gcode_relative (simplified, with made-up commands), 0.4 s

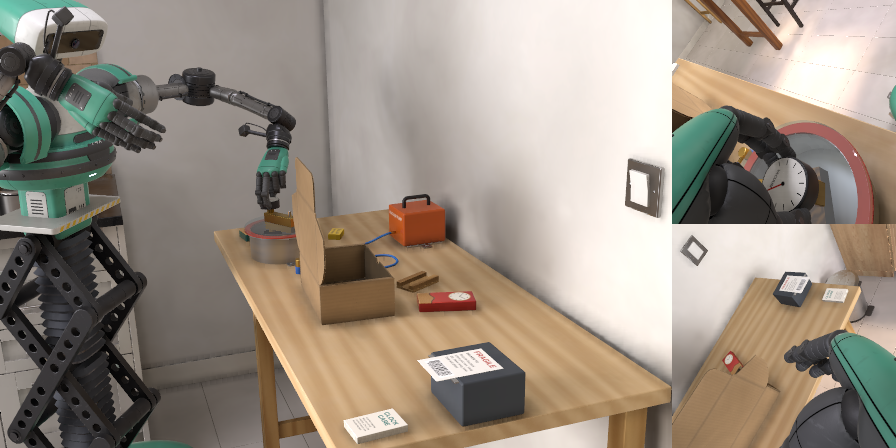R 439 -349 456, 36 82 -45, 77 -53 -35, 96, tips 15 -12 123, 21 106 124, 4 106 125, -13 107 122, -28 104 102. L 427 257 137, 1 1 -100, -4 100 1, 41, tips 15 -19 124, 24 -74 125, 6 -76 125, -10 -43 56, -22 -41 51. Base. Camera 1157 -1575 659, -28 92 -29, 96 28 -4

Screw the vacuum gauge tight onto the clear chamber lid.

T2 G91 G1 X0.7 Y0.1 Z-0.2 A0.0 B0.2 C-41.6 S26.4
